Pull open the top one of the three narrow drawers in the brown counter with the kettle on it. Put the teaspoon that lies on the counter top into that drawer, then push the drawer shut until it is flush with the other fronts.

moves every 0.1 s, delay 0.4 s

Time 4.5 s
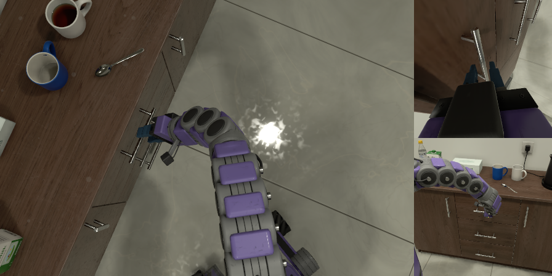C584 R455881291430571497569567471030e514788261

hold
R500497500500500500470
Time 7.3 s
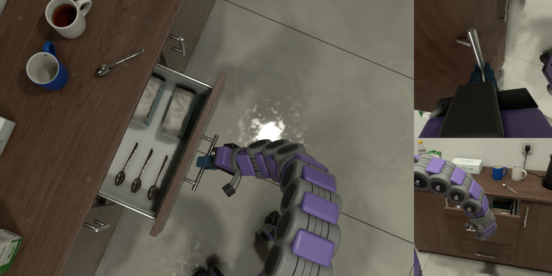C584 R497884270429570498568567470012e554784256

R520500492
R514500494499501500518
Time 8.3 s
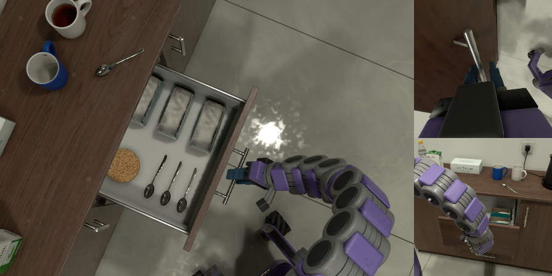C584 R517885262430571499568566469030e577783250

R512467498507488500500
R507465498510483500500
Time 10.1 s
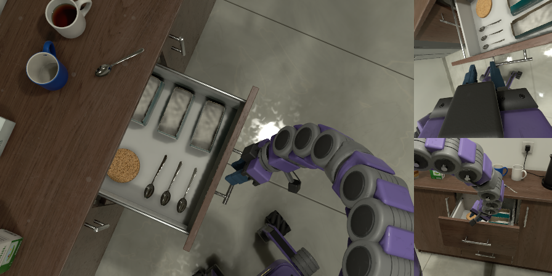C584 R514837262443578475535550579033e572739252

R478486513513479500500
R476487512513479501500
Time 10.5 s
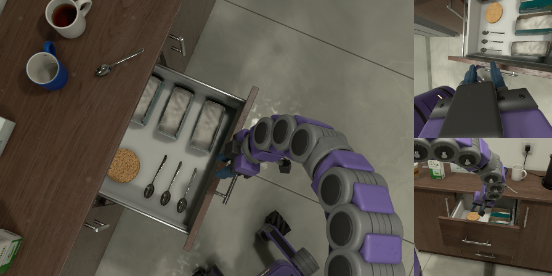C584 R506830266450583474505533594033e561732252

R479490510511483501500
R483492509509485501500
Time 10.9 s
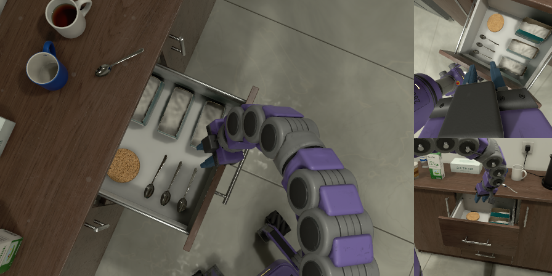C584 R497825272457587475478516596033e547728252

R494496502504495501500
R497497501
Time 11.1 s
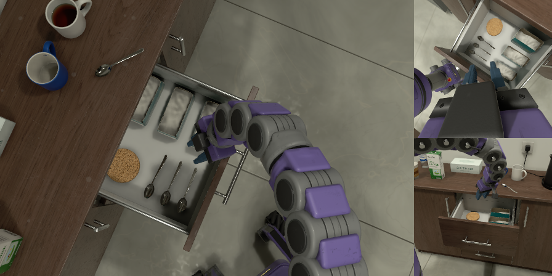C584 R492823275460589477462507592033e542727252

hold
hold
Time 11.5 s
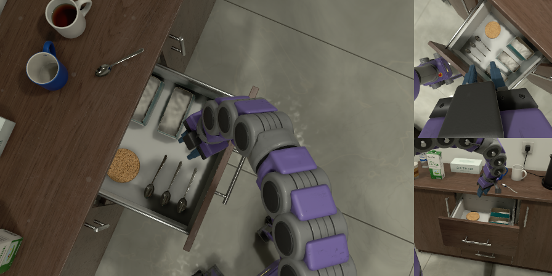C584 R488822277462590478452500588033e536726252

B511490500
B522479500
B532470500
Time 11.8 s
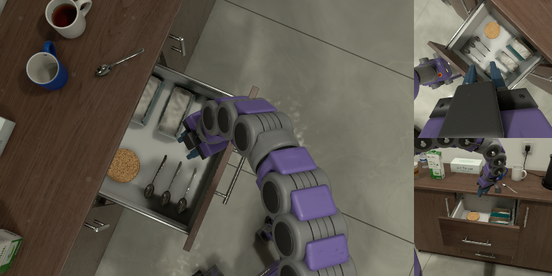C584 R488821277462590479452500588033e536726252

B538464500
R504499502500500500500 B540462500
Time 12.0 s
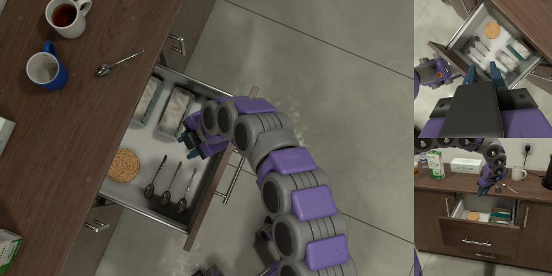C584 R488821277462590479452500588033e536726253

B538464500
B533470500
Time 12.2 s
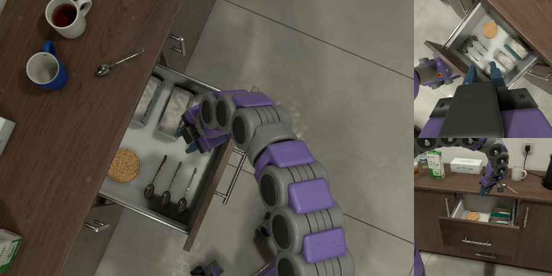C584 R487821283462590479452500588033e537726259

B524479500
B513490500
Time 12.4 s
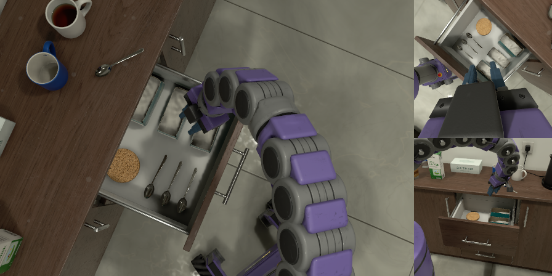C584 R489821292462590479452500588033e538727270

hold
hold
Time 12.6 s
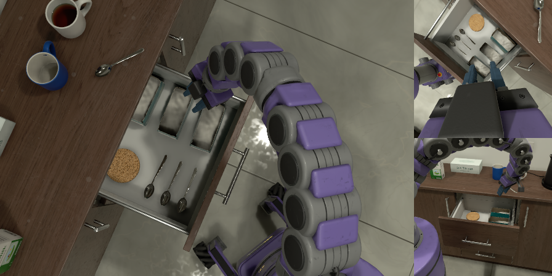C584 R492822307462590479452500588033e540726282

hold
hold
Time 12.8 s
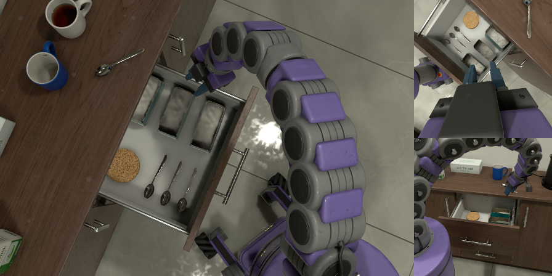C584 R492822314462590479452500588033e540726289

R502499501
hold
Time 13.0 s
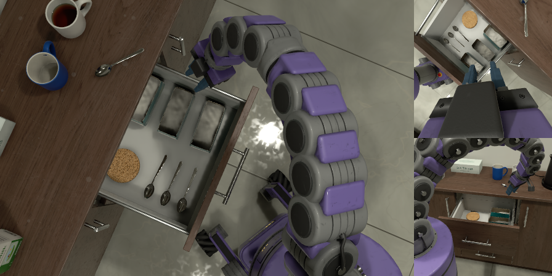C584 R492821316462590479452500588033e539726290

hold
hold
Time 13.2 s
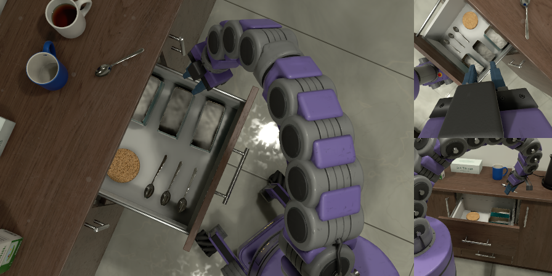C584 R491821315462590479452500588033e539726290

R499499500
R492501502
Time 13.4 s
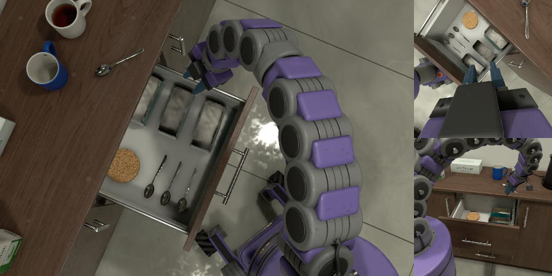C584 R491821315462590479452500588033e539726290

R483503506
R473505511
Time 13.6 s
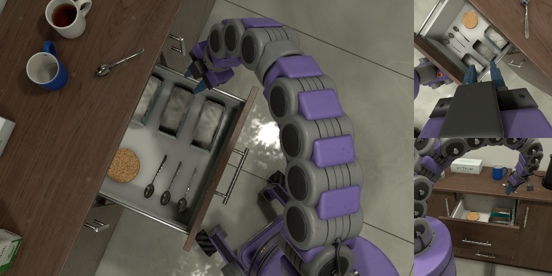C584 R492821316462590479452500588033e540726290

R466506514
R460509515
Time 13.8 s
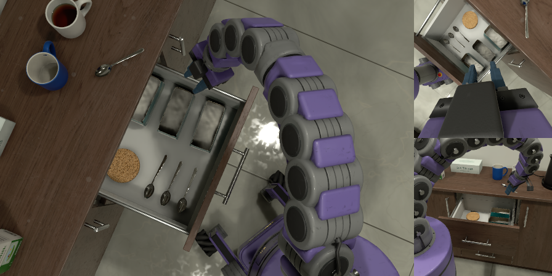C584 R491822316462590479452500588033e539726290

R457510516
R456512518501500501500
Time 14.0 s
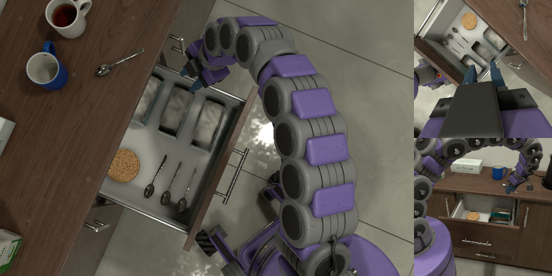C584 R488822317462590478452501588033e536728291

R457513518
R460515516
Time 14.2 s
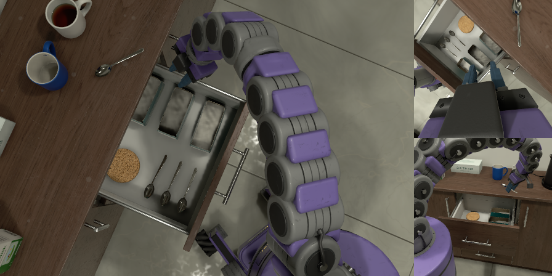C584 R481824321462590479452501588033e528732293

R464516514
R471516511
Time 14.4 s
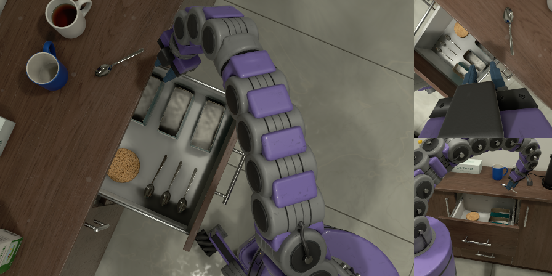C584 R472827325463590478452501588033e519738294

R477514509501500501500
R484510506
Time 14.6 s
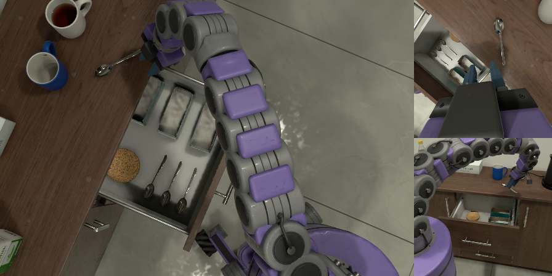C584 R462830329462590478451501587033e510746296

R490507504
R495503500
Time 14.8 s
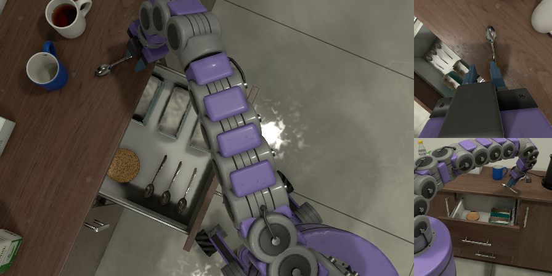C584 R454833332463590478451501587033e504755298

hold
hold
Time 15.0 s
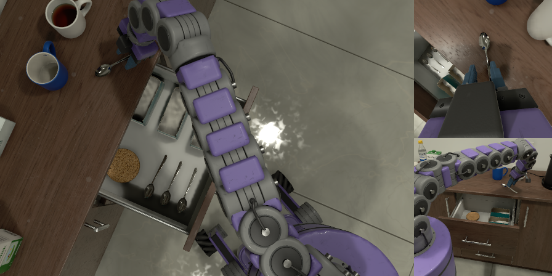C584 R449837334463590478451501587033e500764299

hold
hold
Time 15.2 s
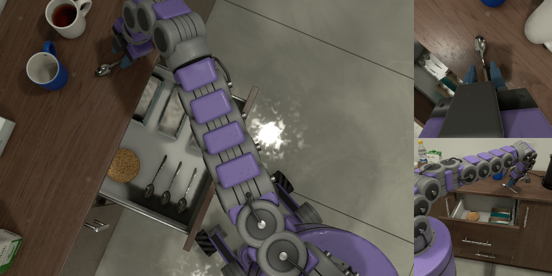C584 R446839335463590478451501587033e499770300

hold
R502498499
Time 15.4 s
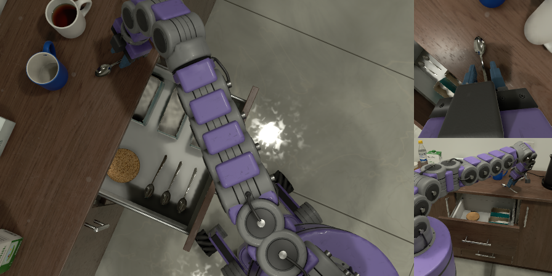C584 R446839335462590479451500587033e499770300

R503498499
hold
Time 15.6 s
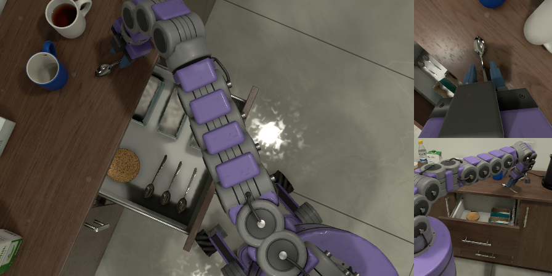C584 R446839335462590479451500587033e499770300

hold
R501499499
hold
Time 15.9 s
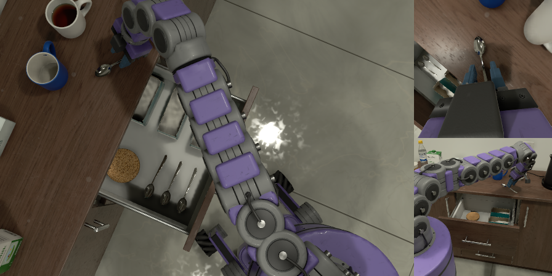C584 R446839335462590479451500587033e499770300

R501500499
R502502499
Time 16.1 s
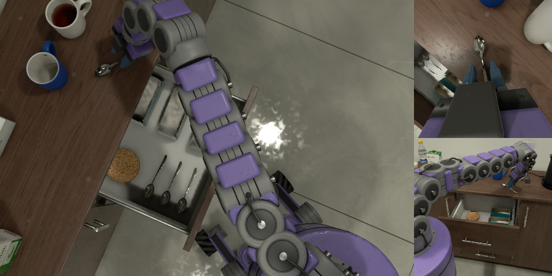C584 R446839335462590479451500587033e499769300

R502503499
R502504499
R502504500500500501500
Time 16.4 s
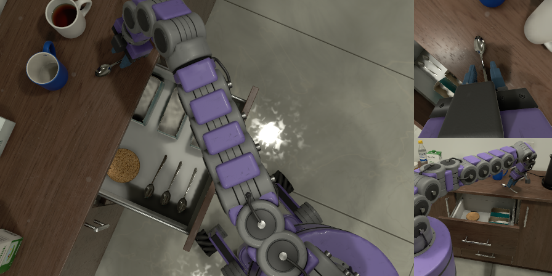C584 R446839335462590479451500587033e499769300

R502504500
R502503500
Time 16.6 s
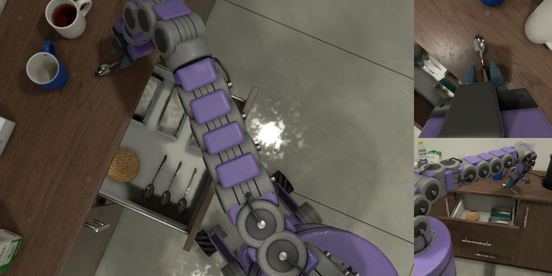C584 R446840335462590479451500587033e499770300

R501503499
R501503499
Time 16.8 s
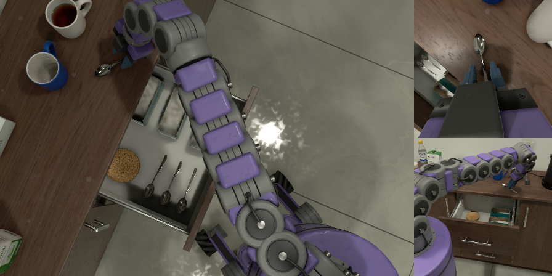C584 R446841335462590479451500587033e499770300

R501503500
R501503500
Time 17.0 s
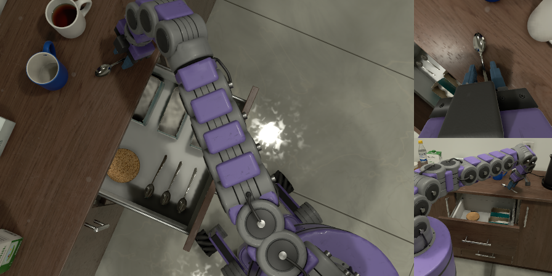C584 R447842336461590478451500587033e500771300

R501503499
R501502498
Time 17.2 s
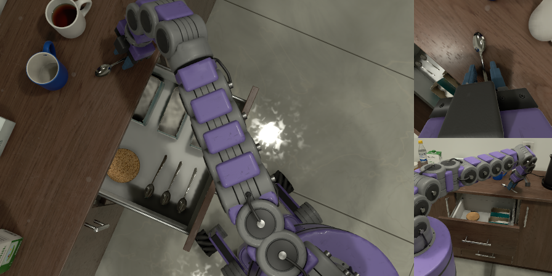C584 R447844335461590478451500587033e500772300

R501502499
R501503499
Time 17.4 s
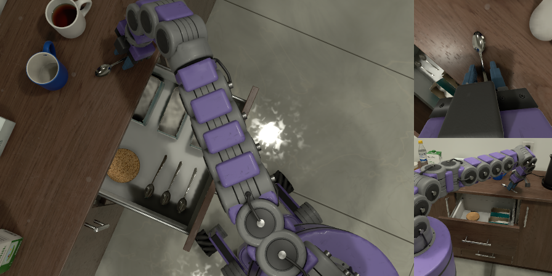C584 R447844336461590479451500587033e500773300

R501499499
hold
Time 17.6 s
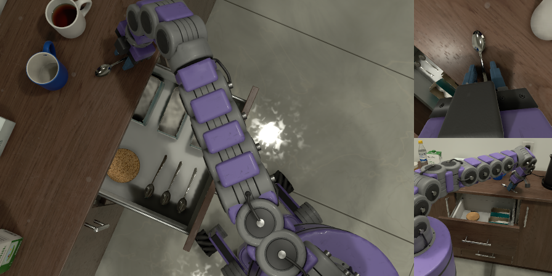C584 R447845336461590478451500587033e500773300

hold
hold
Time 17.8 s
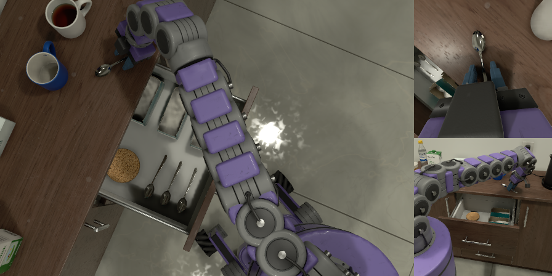C584 R447845336461590479451500587033e500773300

hold
hold
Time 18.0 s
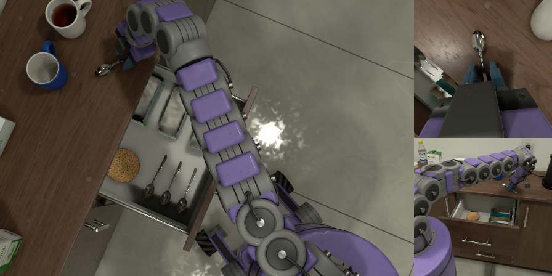C584 R447845336461590478451500587033e500773300

R502498500
R502498500500500500467
R501498499
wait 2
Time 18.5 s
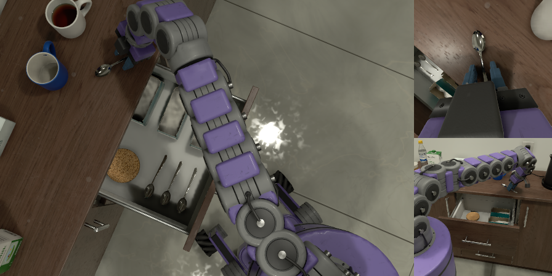C584 R447845336461590479451500587032e500773300

hold
hold
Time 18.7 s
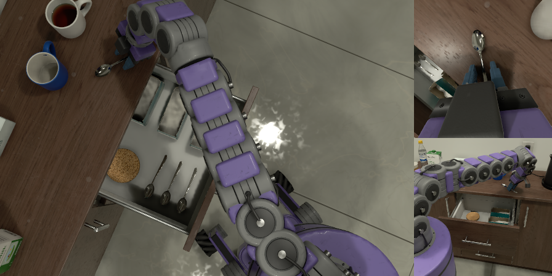C584 R447845336461590478451500587029e500773300

R501497500
R501493499
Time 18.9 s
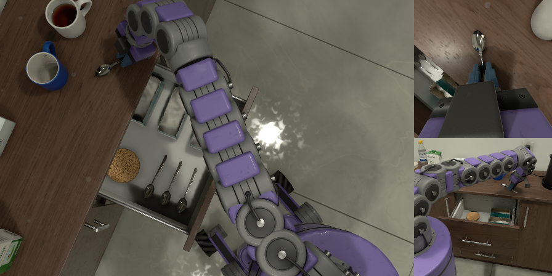C584 R447845336461590478451500587011e500773300

R501490499
R501485499
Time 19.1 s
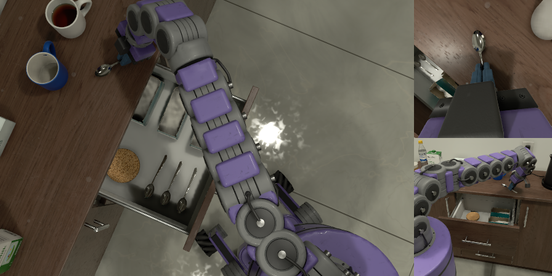C584 R447845336461590478451500587006e500773300

R501482500
R501482499
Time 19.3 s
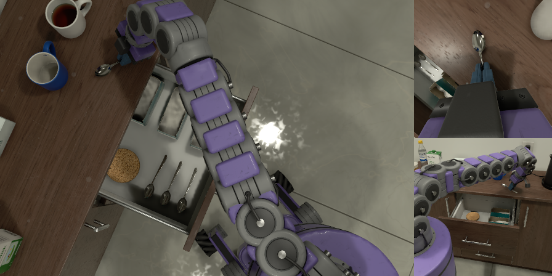C584 R447845336461590478451500587006e500773300

R501485499
R502489499
